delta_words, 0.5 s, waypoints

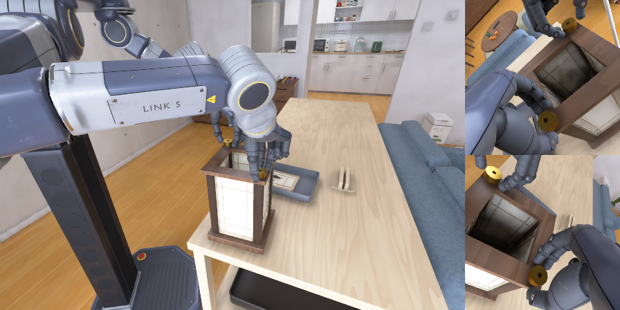R 51 263 415, 0 100 0, 46 0 89, 32, tips 15 23 125, 24 70 125, 6 70 126, -10 40 65, -22 39 59. L -21 263 576, 0 100 -1, -88 0 47, 31, tips 15 -24 124, 24 -70 126, 7 -70 125, -10 -41 64, -22 -40 57. Base. Camera 512, -2 47 88, 100 3 0

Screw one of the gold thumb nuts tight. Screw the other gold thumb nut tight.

R right 1 down 1 ccw 38 close 1t500500500i500499500m500499500r500500501l500500500 L right 0 ccw 39 close 1t501500500i500501500m500500500r500501502l500500502 B500500500
